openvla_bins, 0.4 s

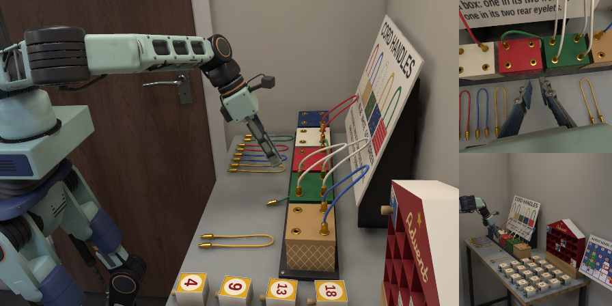R 105 7 1002, 51 81 28, -7 36 -93, 21. Base. Camera 584, -11 -89 -45

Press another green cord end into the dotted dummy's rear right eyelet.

121 160 116 142 79 182 38 128 128 128
